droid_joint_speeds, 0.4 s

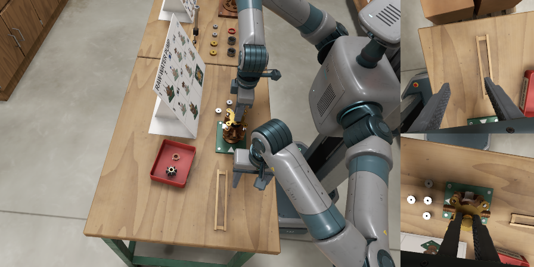R joints 122 1 -98 97 -58 80 94, 464 122 159, 0 -1 -100, 6 100 -1, 21. L joints 111 69 -82 119 111 -110 -39, 451 393 172, 0 -1 -100, 100 -6 0, 67. Torso joints 570. Base. Camera 633 736 944, -4 -56 -83, -100 -2 6

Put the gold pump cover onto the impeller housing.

[0.00, -0.01, 0.00, -0.01, 0.00, 0.00, 0.00, 1.00, 0.00, 0.01, 0.00, 0.00, 0.00, 0.00, -0.01, 0.48, 0.000, 0.000, 0.000, 0.000]
